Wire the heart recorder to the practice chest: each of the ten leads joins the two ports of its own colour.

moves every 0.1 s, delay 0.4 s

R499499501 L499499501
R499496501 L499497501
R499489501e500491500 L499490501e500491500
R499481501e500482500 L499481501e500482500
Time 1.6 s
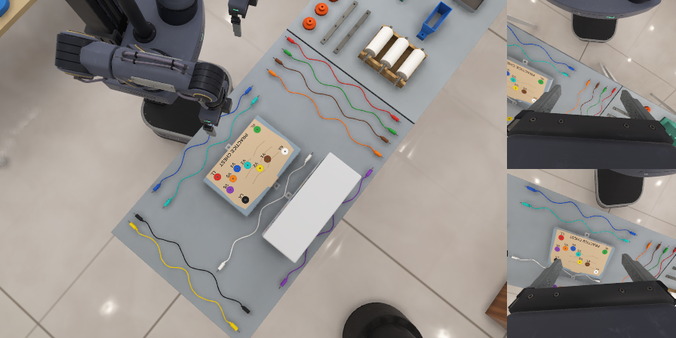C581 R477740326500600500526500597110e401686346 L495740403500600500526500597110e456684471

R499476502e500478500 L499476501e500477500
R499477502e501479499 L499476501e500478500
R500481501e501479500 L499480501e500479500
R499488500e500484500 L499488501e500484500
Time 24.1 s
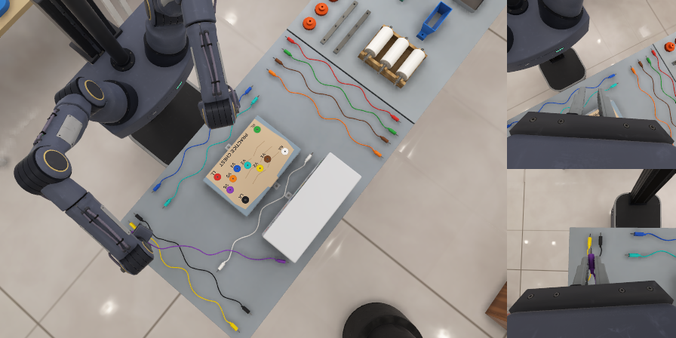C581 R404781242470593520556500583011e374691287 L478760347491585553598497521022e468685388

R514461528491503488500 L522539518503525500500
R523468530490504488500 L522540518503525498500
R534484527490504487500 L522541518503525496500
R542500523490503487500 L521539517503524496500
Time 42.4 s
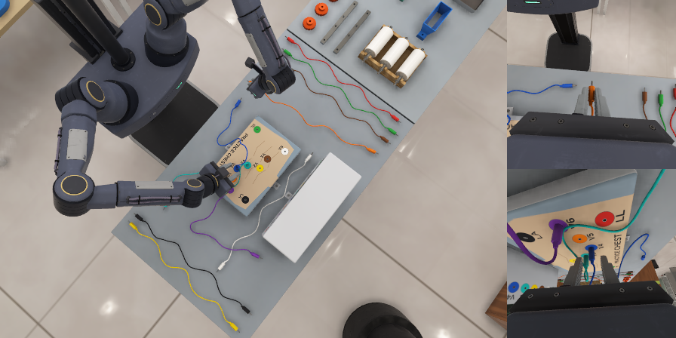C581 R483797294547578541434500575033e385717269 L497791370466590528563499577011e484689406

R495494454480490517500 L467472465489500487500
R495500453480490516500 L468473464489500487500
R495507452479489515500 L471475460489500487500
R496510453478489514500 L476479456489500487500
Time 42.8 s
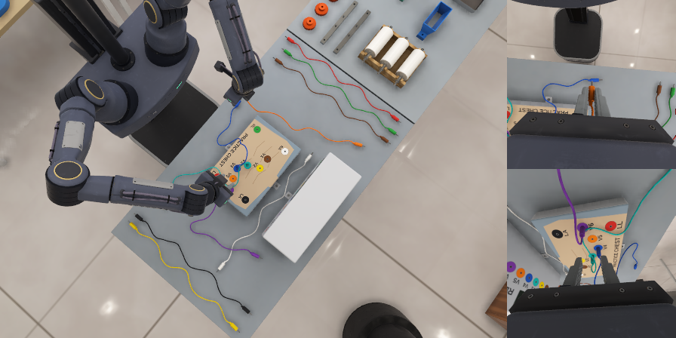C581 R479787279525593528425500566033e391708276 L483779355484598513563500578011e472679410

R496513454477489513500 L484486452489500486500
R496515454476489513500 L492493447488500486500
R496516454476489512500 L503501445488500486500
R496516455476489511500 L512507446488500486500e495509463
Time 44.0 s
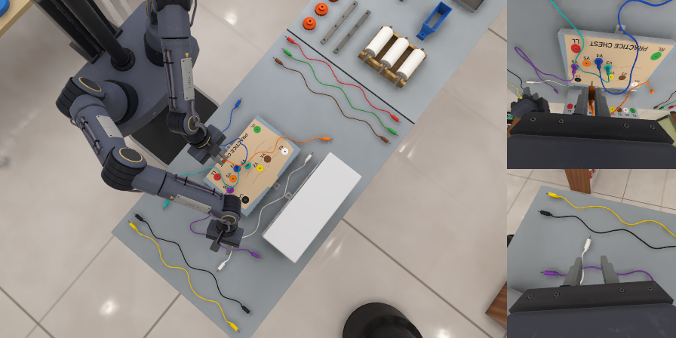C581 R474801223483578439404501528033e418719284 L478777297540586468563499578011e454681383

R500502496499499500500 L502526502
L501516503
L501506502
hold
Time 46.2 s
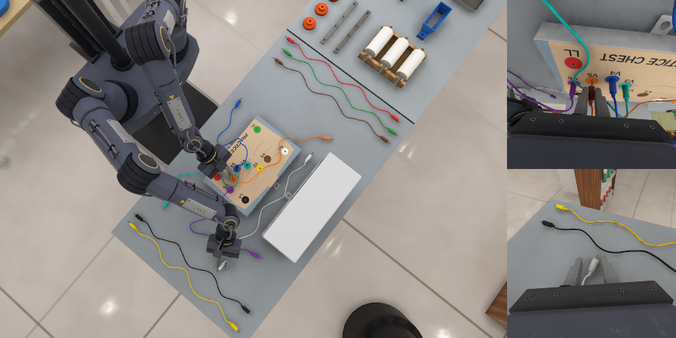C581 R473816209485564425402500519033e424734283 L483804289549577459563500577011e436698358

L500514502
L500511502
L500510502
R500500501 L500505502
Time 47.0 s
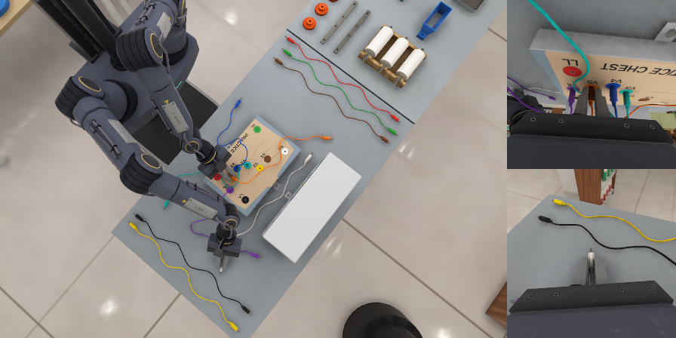C581 R473817210485564425402500520011e425735283 L483807289551575458563500578011e432700356

hold
hold
R498493501 L500499502500500500511
R495484501501500500500
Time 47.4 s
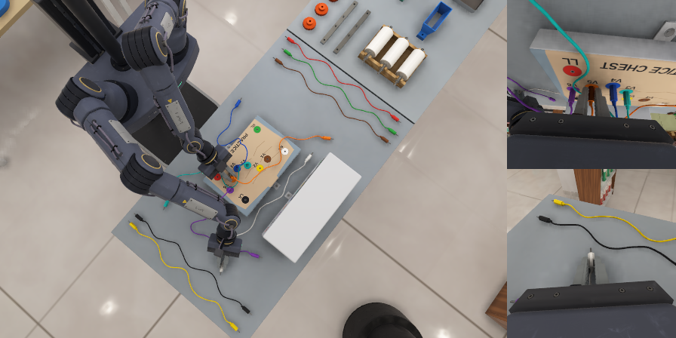C581 R473817209485564425402500520011e425735283 L483807289550577459563500577011e434699357

R488469502503501499500
R480458503505503499500
R471450503507504498500e467458493
R465450503509504498500 L499498502
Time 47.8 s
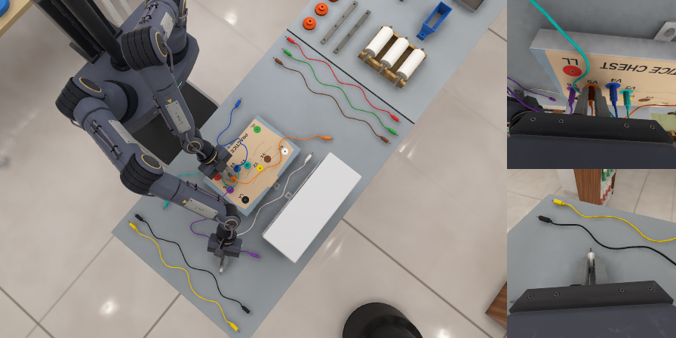C581 R473817209485564425402500520011e424734283 L483807289550577459563500577011e434699357

R461451503510504498500 L497493503
R460451503510504498500 L495487505
R459450504510505498500 L492475510501500501500
R459450504510505498500 L491464516503500503500
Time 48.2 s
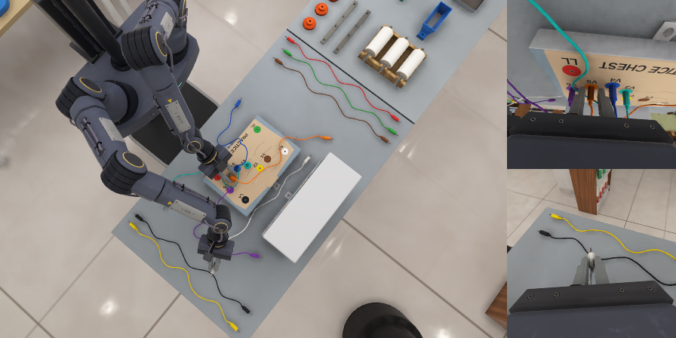C581 R463799210484571431403501523011e410714281 L483807289550577459563500577022e434699357

R460451504510504497500 L496462526506500508500
R460451503510504497500 L503466535509500512500
R459451503510505497500 L512475544511500514500
R459451503509505497500 L518485549513500515500
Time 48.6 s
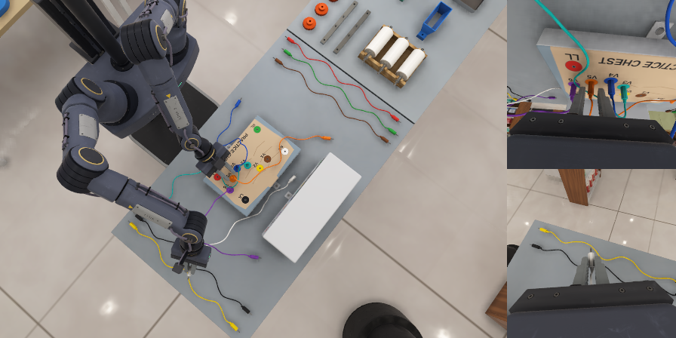C581 R447778211483580443404500529011e393699283 L480799292549577460563500577022e439691365

R460452504509504497500 L521494553513500516500
R460451504509504497500 L522498554513500517500
R461450506509504496500 L523501555514500517500
R466453510509505496500 L522502554514500516500
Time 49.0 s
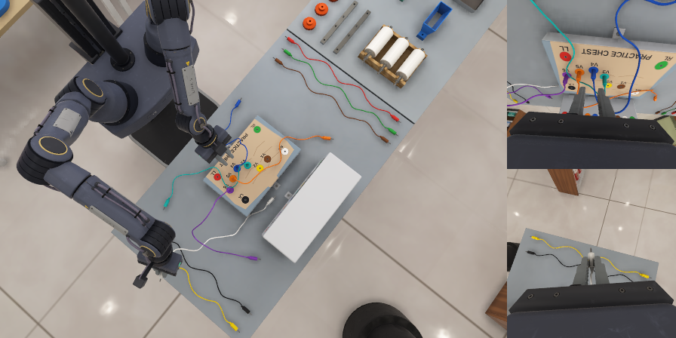C581 R432760212483588455406500535011e381692286 L482788304537587469563500577022e455683381

R481461519510505496500 L523504554513499516500
R499472529510504496500 L522506553513499516500e526512520
R521488538510504496500 L523509554513500517500
R537504542509505496500 L522511554513500516500
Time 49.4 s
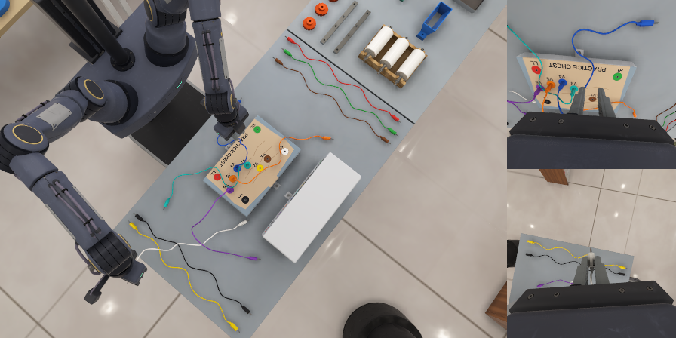C581 R413737214487594469409501541011e369685292 L492786329513599490563500577022e474683400

R546515542509505495500e512504495 L522512553513500516500
R549519540510504495500e515507492 L521513552514500516500
R550521540510504494500 L521515552514500516500
R551520540510505494500 L521516552513500516500
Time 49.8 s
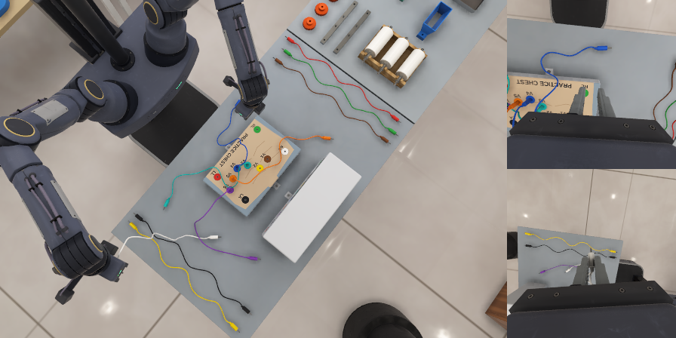C581 R416729226491598484412500547011e370684294 L502789351489599508563501578022e484688407

R550520540509505494500 L521516552513500516500
R549520539509505494500 L521516551513500515500
R548520539509504494500 L520516549513500515500
R549520539509504493500 L519515549512500514500
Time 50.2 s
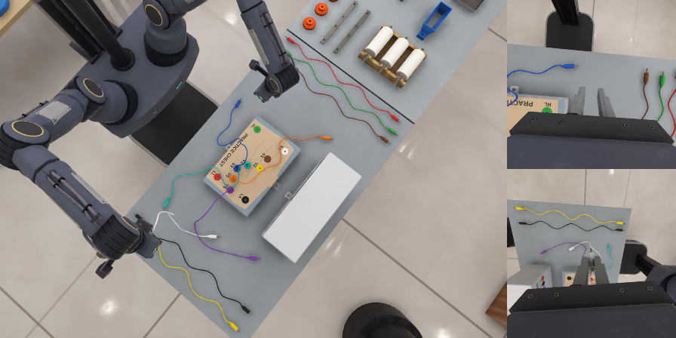C581 R434736241497600496414500552011e375686292 L510794370469592525563500578022e491695408

R549520539509504493500 L517513543510500511500
R548519539509505493500 L514511536507500508500
R548520539509505493500 L510507525504501505500
R548520538508505493500 L505504514
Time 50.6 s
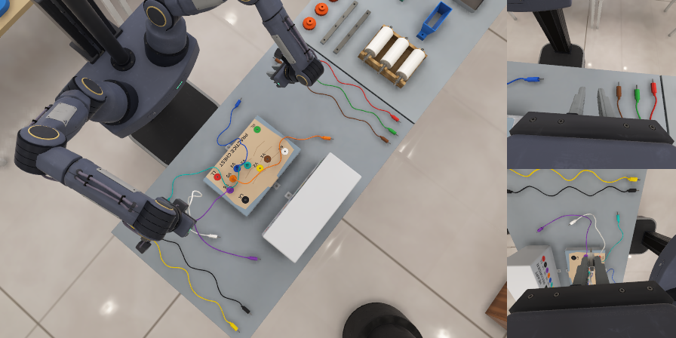C581 R455744257505599509418499558011e384689290 L519801391450576540563500578022e502708408

R548520537508504492500 L501501505
R548519538508504492500
R548519537508505492500
R549520539508505492500 L499499500
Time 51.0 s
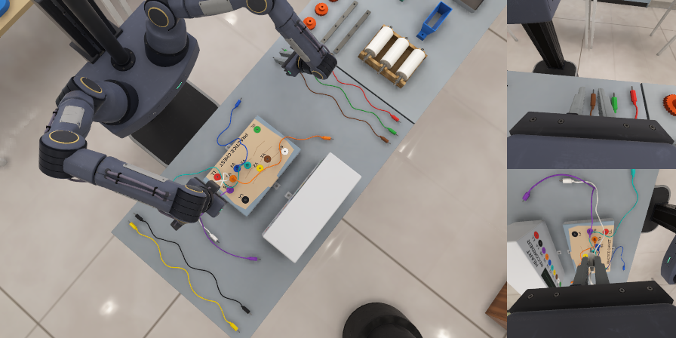C581 R479754275517596522423499563011e396695288 L526806406440564548563501578022e508719409

R547521537507504492500
R547521537507504492500
R545524535508505492500
R543530533507505492500
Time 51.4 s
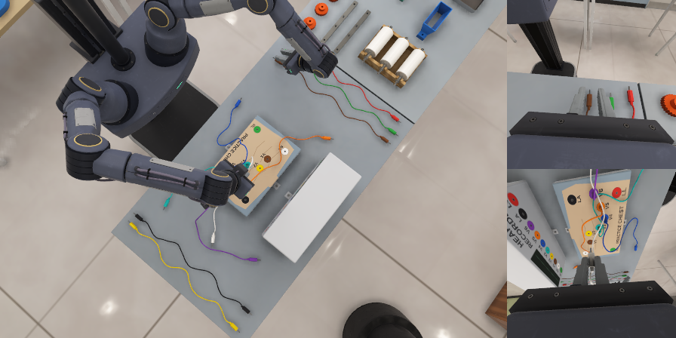C581 R498762289527591531426499568011e405700289 L526806407440564548563500578022e508719409

R535539528507504492500
R526545521505504493500e518535495
R514547511503503495500e512534492
R505542504502501497500e508528494
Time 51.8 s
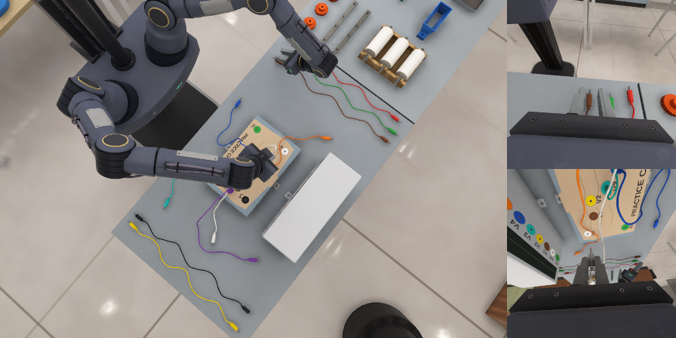C581 R518771304538584538431499572011e418709291 L527806407440564548563500578022e508719409

R500530500
R499517499500500499500
R498507499
hold
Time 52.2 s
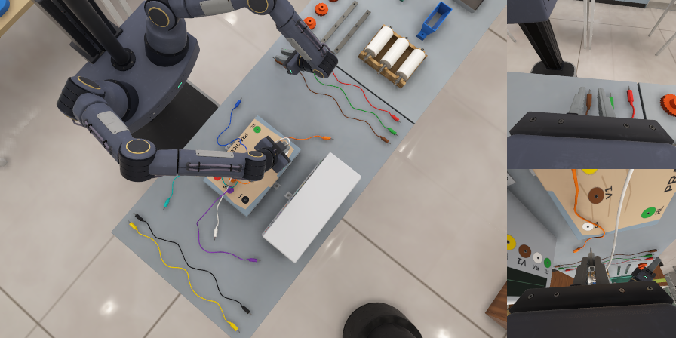C581 R530792314548577542435499576011e427725289 L527806407440564548563500578022e508719409

hold
hold
hold
hold
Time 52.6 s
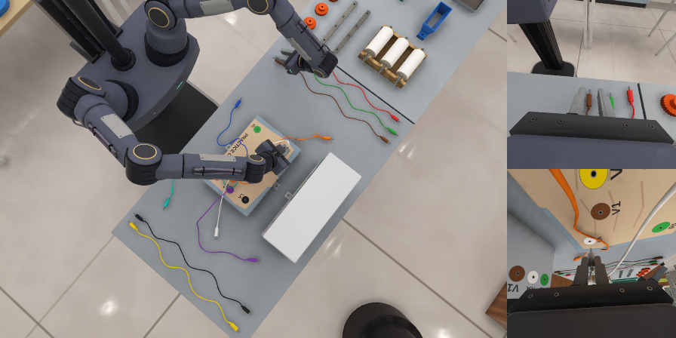C581 R531799314549576543435499576011e427728289 L526806407440564548563500578022e508719409

R498499499 L498499499
hold
R498499499 L498499499
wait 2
R498503499 L498507500
R498507499500500499500 L498516500501499499500
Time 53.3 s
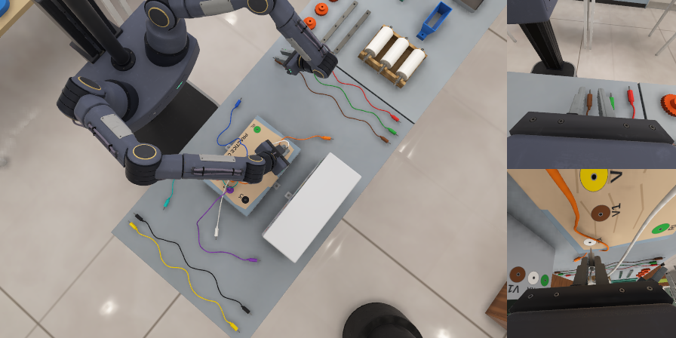C581 R530799313549576543435500576011e427728288 L526806407440564548563500578022e508719409

R499509499 L498523500
R499508500 L499523500500499499500
R498507500 L499517500
R498508500 L499510500500500500478
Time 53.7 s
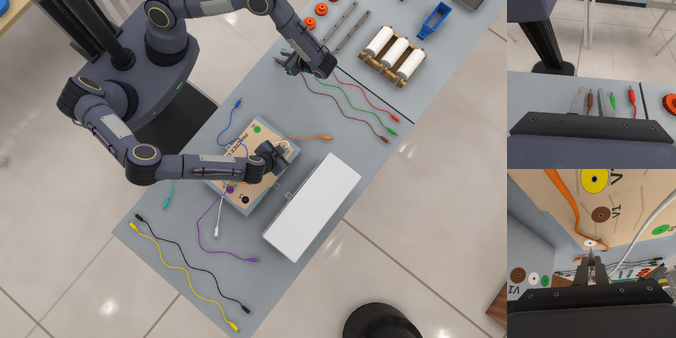C581 R530800313549576543435500576011e427729288 L526810407440564548563500578022e509721409

R498509500 L499504500500500500500
R498511500
R498512500
R498514500499500501500
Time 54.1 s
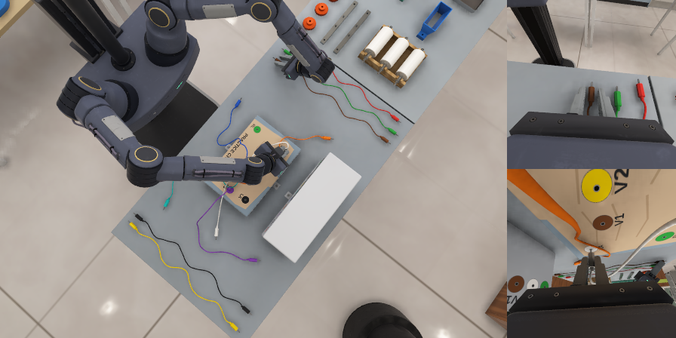C581 R530803313550576543435500576011e427730288 L526817407440564548562499578022e510726408

R498514500
R498510500
R498504500
R498499500
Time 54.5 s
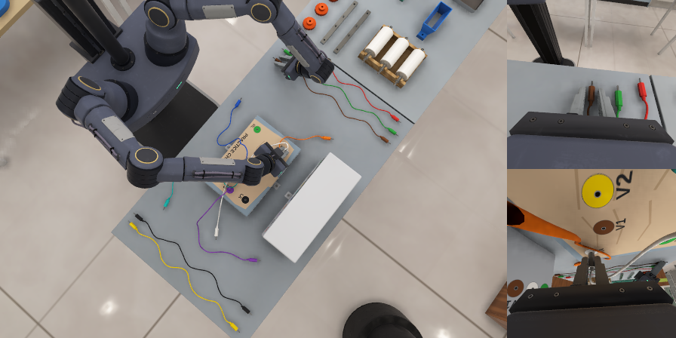C581 R530805313551575543435500576011e428732287 L526818407440564548562499579022e510727407

R498498500 L499499500
hold
hold
R498498500500500500511 L498493498
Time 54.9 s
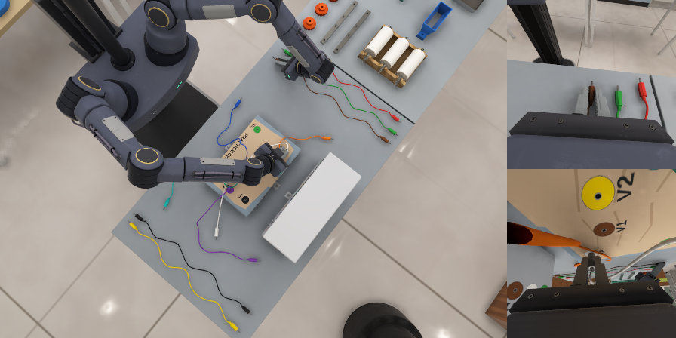C581 R530806313550575543435500576011e428732287 L526818407440564548562499579011e510727407

L496487495499500498500
L493478486496499495500
L488472475493499492500
L484472463490499488500e482460505
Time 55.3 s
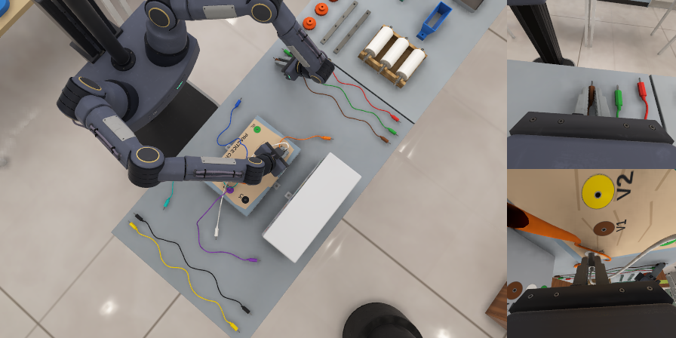C581 R530806313550576542435500576011e428732288 L526818407440564548562499578011e510727408

R498498500 L481476455489498484500e478459505
R497494498 L479478451487497482500
R494487496 L478479449486497482500
R489475492499502501500 L479479450487498483500
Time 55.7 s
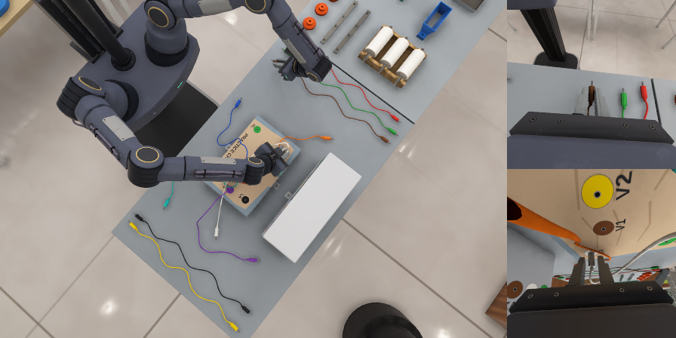C581 R530805313549576542435500576022e428731287 L522807397448575541561500579011e504712409

R482464488498504503500 L479479449487498482500
R472463484500507508500 L479480450487498482500
R463468481504510513500 L479480449487498482500
R455480479505512517500 L481481449487498482500
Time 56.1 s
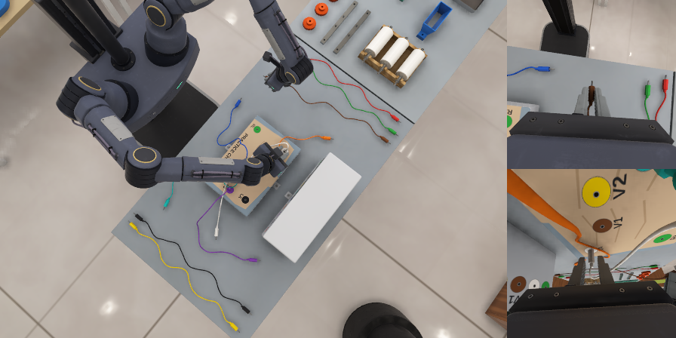C581 R529802312549576542435500576022e427730287 L514799378466590526558499581011e496699411

R449489478504513519500 L483481448487498481500
R446495477503513521500 L488481447487498481500
R443498476502513522500 L493481446487498481500
R442500475500512524500 L503483444487498480500
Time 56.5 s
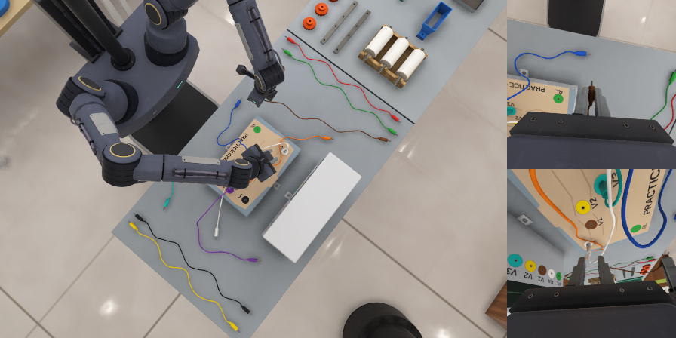C581 R516788305543582538445490583022e418715286 L506791357491599507556499583011e484688410

R442501476499511524500 L512486444488497479500
R443502477497510524500 L521494447488497479500e485506463
R443503476496510524500 L526503452488498480500
R444504477495510524500 L524519463489498482500
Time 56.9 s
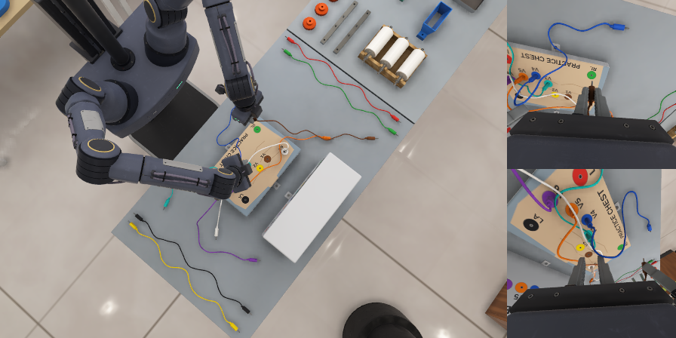C581 R493786295524590535468473591022e408704287 L502784334518598489553500585011e474682404

R443506476495510524500 L518532473491498484500
R444509477495511523500 L510538486494499490500
R444511477495511523500 L505537496497500495500
R446513478495512522500 L503528502
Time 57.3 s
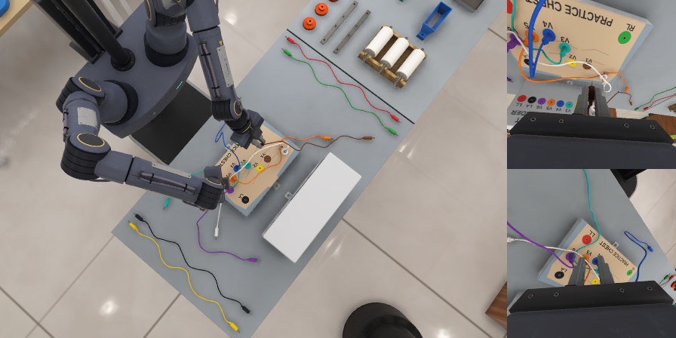C581 R470787285498595530492470595022e403699289 L510783312546585474550500587011e467684389

R447514478496512522500 L501517503
R448515479497513520500 L500506502
R448515480498513519500
R450515480499513518500
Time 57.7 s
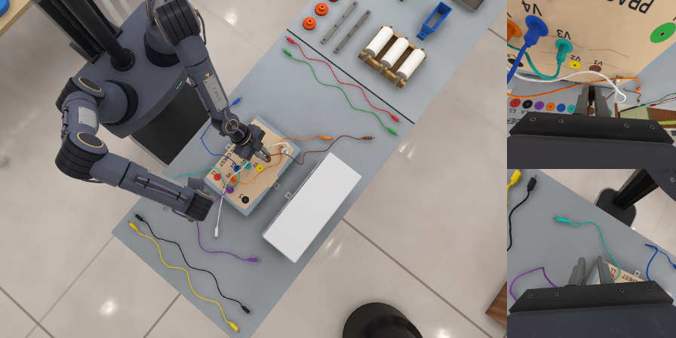C581 R443791274468591526520480596022e402698289 L514799306556577469549500587011e455693367

R450515480501514518500
R451515480502514516500
R453515481503513515500 L500500502
R458513484503511512500
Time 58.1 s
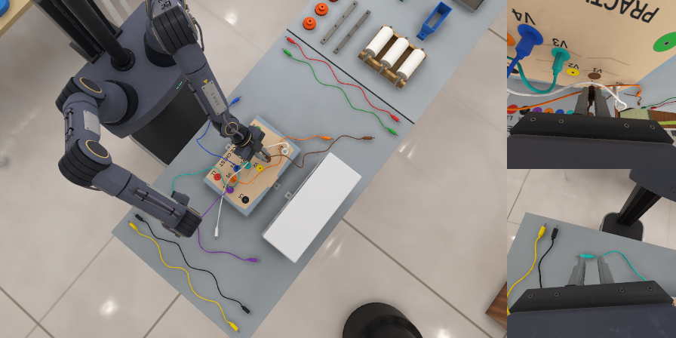C581 R424797266451582531539489591022e402701286 L514801306556577469549500587011e454694366

R465510487502508508500
R476506491
R487503495499501501500
R495501499
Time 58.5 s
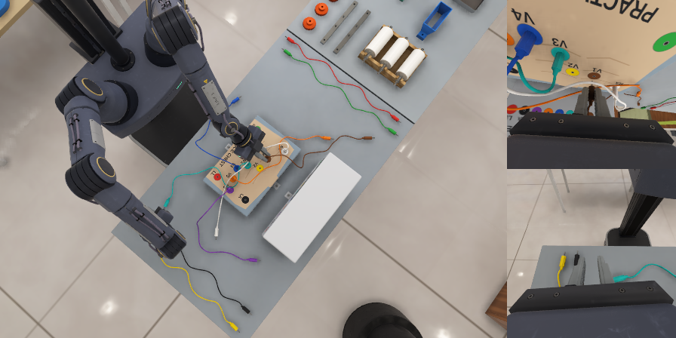C581 R404804257441568545558497581022e401711278 L514801306556577469549500587011e454694366

hold
hold
hold
hold
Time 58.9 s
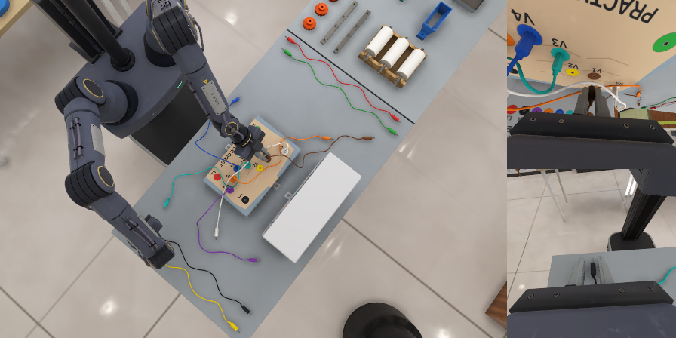C581 R395807254441564548563500578022e399716274 L514801306556577469549500587011e454694366

hold
R501499503 L501499502
L501499503
R501499502
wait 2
R500507502 L500503501
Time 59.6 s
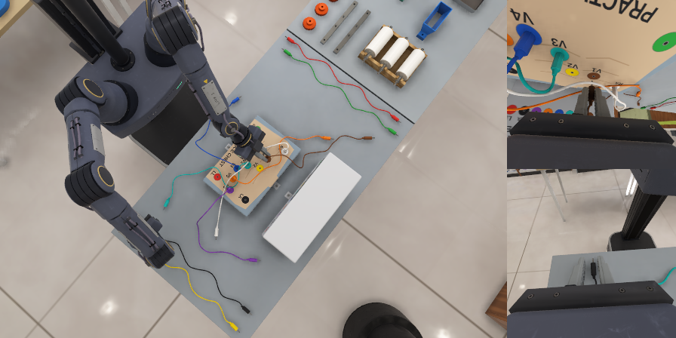C581 R395807254440564548563500578022e399716274 L514801306556577469549500587011e454694366

R500516502500501500500 L500507502499500500500
R499522502 L500509502
R499522501 L499508502
R500517502 L499507501
R500510502500500500478 L500509502
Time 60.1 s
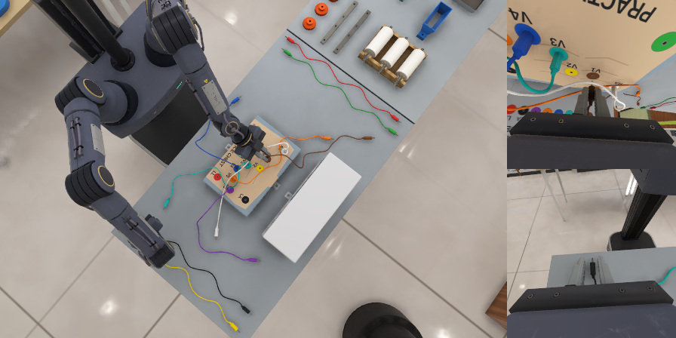C581 R396808254441564548563500578022e399716274 L515801307556577469549500587011e454694366

R500504501 L500511501
L500510501
L500512501
L500512501e500509492
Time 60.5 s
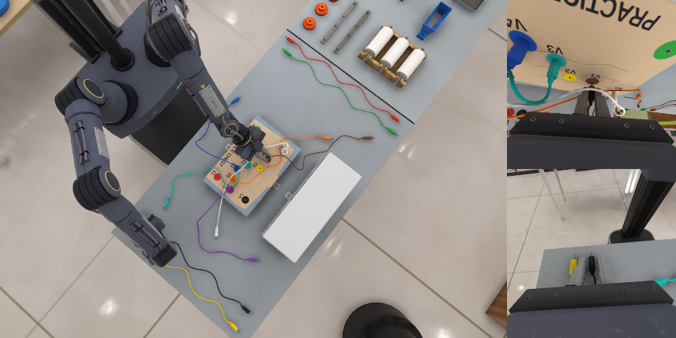C581 R396817254441564549563500577022e401723271 L515805307556576468549500587011e451698361

L500512501
L500511501
L500505501
L500500501
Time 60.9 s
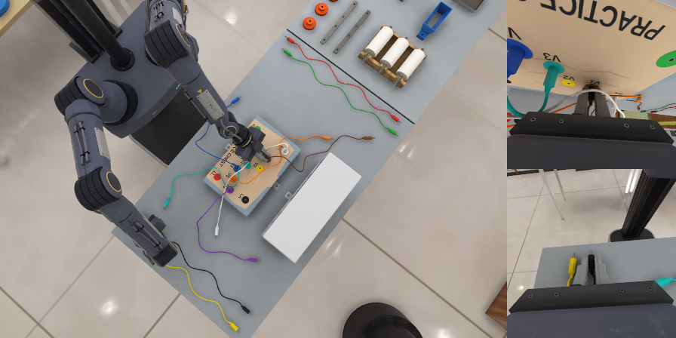C581 R395818254441564549563500577011e401724271 L515807307557576468549500587011e448700359

L500499501
R500500501499500499500
L499499501
hold
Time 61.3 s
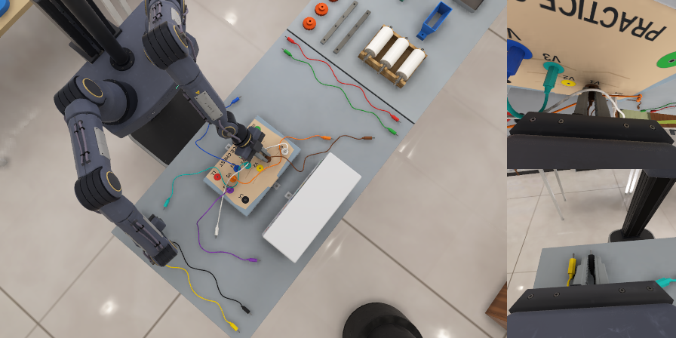C581 R395818254441564549564499577011e401724271 L515807307557576468548500587011e450699360

R500499501 L499499501500500500511
R501494502
R504487503499499499500
R510475506497497496500e494475509
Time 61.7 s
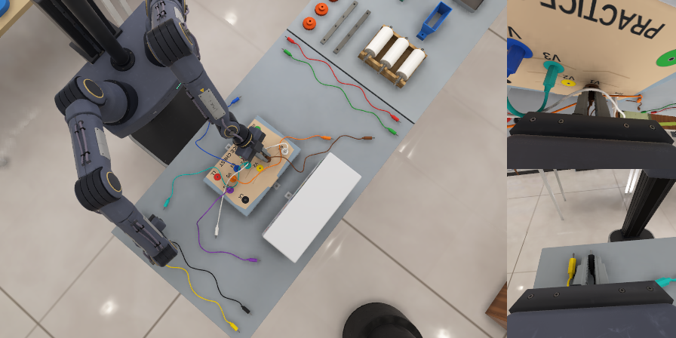C581 R395818254441564549564500577011e401723271 L515807307556576468549500587011e451699360

R519466510494495492500
R527463515491493488500
R534463519490491486500 L500499503
R538464520490489484500 L498494503
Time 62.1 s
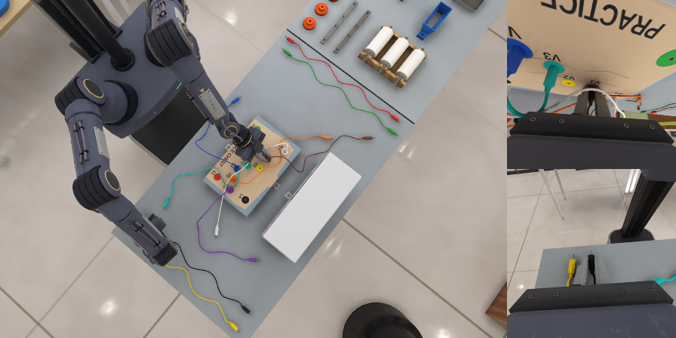C581 R397814255441565548563500578011e400721272 L515807307556576469549500587019e451699360

R539466520491489483500 L495487505
R539466521491489482500 L491476508500500502500
R540465521491489482500 L489466513502501504500
R541465522492489482500 L492463524505501508500
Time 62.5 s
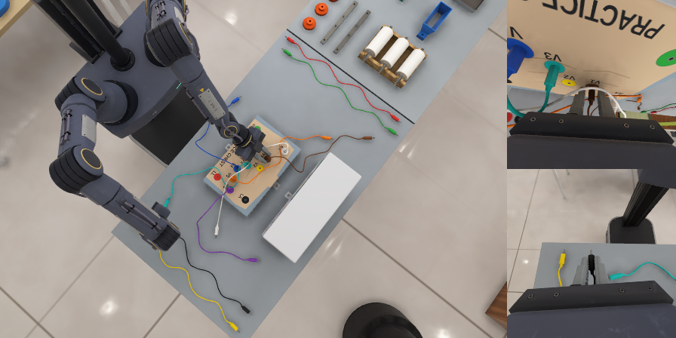C581 R411797262452583529551500586011e395698285 L514806307556577469549500587022e451698361

R542465522493489481500 L497466533508501513500
R544467520494489480500 L504476542510502517500
R545469518495489479500 L509486549511503519500
R551473515495488478500 L513494555512503520500
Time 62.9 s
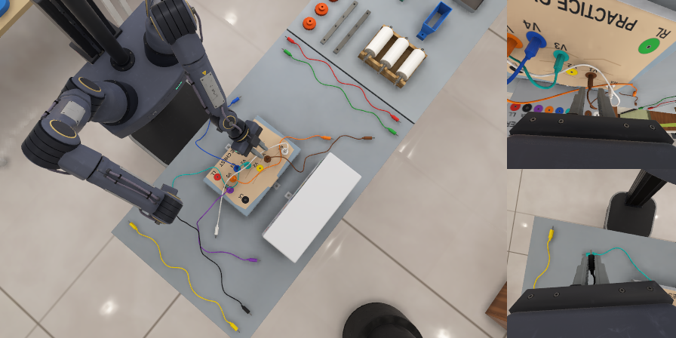C581 R428783270472595511536500593011e387685297 L510794313551581471549500587022e459687377

R554480511496488478500 L513500556512502521500
R557490503497488478500 L513506555512502521500
R559500496498488477500 L513510555513503520500
R557510490499488477500 L513512555513503519500
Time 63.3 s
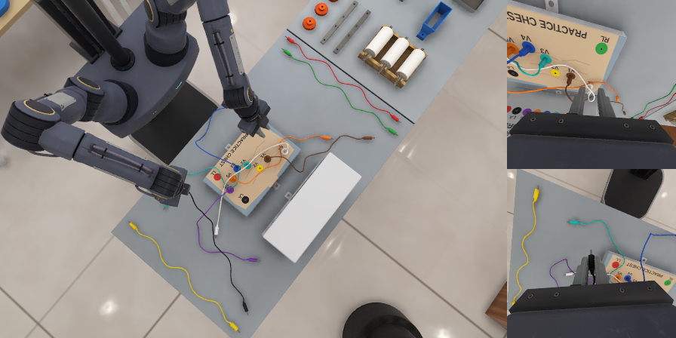C581 R445771276497600501522500597011e382680302 L513787329531593481552500585022e472683396

R553518486499488478500 L512513554513503519500
R549526484500488478500 L512514555513503519500
R543531485501490479500 L512514553513503519500
R532539488502491481500 L512514554514502518500e526529502
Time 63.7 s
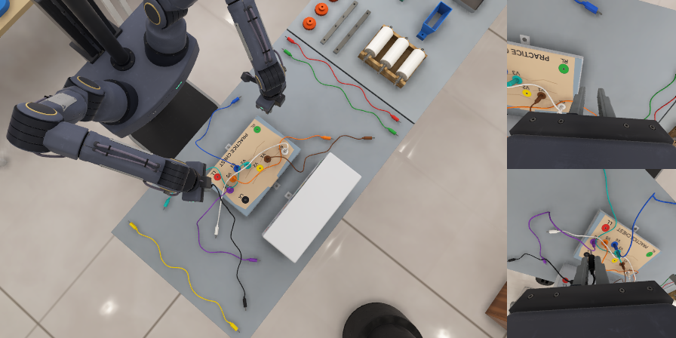C581 R470769277528596499505500600011e383681301 L519789352503600498555500583022e483687409

R522545492502492485500 L513514554515502518500
R510544495502495490500 L512513552514503518500
R503539498501498495500 L512514553514503518500
R499528500 L512514553514502517500
